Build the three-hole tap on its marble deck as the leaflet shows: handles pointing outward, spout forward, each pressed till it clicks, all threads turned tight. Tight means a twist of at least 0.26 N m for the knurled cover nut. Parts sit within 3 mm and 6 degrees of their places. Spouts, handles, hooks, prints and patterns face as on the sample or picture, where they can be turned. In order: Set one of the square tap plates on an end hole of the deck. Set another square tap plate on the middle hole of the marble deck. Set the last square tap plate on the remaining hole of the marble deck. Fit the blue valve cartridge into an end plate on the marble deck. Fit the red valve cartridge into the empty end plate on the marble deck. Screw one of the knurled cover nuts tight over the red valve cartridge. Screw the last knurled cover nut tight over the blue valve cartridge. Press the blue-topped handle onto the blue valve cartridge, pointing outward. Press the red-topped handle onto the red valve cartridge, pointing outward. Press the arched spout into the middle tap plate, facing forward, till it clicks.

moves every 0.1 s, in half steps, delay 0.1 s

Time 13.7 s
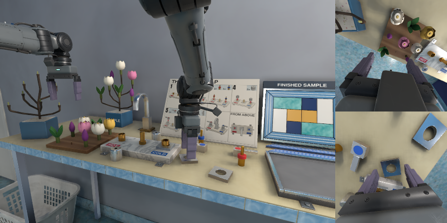C511 R518563386500600499511500401071e504468308 L398522424500600500600500492094e372471337

R500518500
R500510500
hold
hold
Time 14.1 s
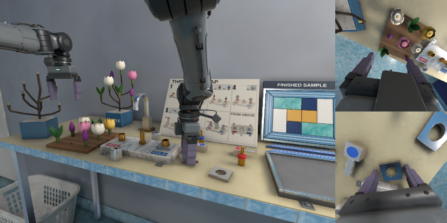C511 R518567386500600500511500401071e506468309 L398522424500600500600500492094e372471337

R500500500500500498470
hold
R500500500500500500500
hold
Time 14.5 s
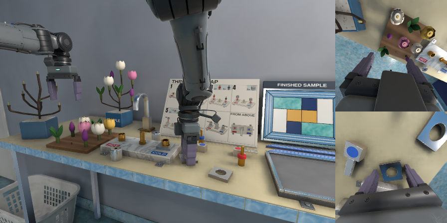C511 R518568386500600499511499401071e506468309 L398522424500600500600500492094e372471337

hold
hold
hold
hold
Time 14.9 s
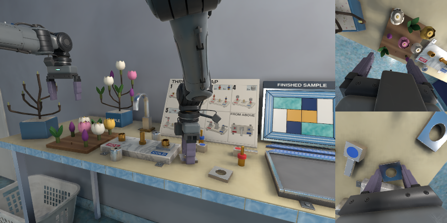C511 R518567386500600499511499401053e506468309 L398522424500600500600500492094e372471337

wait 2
R500486500
R498468500500504500500
R489448504500510500500
R476434511500514500500
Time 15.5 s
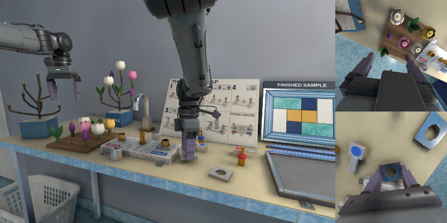C511 R518563386500600499509499400053e505468308 L398522424500600500600500492094e372471337

R454430524500520500500
R432436535500526500500
R415452544500528500500
R408466550500530500500
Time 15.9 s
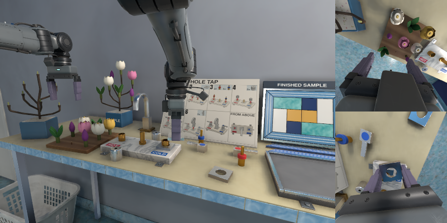C511 R506548392500600500492500400053e498468306 L398522424500600500600500492094e372471337

R406476549500530500500
R408482548500530500500
R417494542500524500500
R432504535500516500500
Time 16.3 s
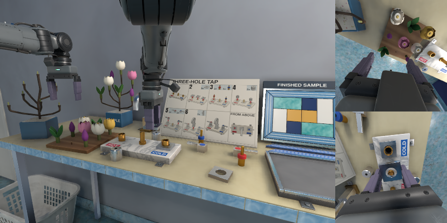C511 R486544402501600500470500405053e498469314 L398522424500600500600500492094e372471337

R456512522500510502500
R476518511
R491516504500502500500
R498508502
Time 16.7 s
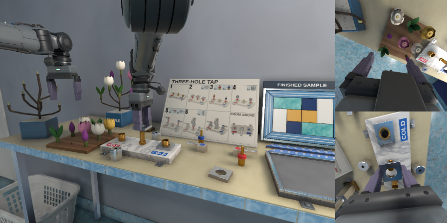C511 R477547407500600499464499407053e497470321 L398522424500600500600500492094e372471337

hold
hold
hold
R500514500
R502528500
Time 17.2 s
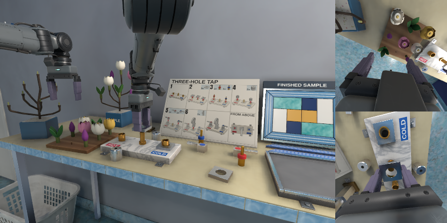C511 R477547407500600499463500407053e497470322 L398522424500600500600500492094e372471337

R502536500502500502500
R500540500
R500538500500500500500e490500510
R500530502
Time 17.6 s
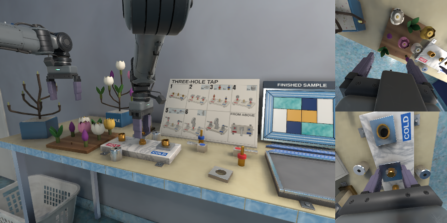C511 R477555407500600500463500407053e497470323 L398522424500600500600500492094e372471337

R500522500
R500518500
R500512500
R500506500500500500511
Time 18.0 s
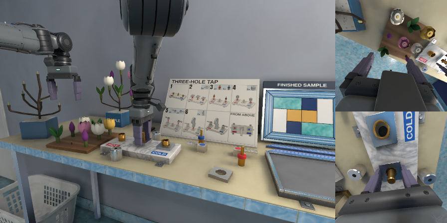C511 R477561407500600500463500407053e495470325 L398522424500600500600500492094e372471337

hold
R500502500
hold
hold
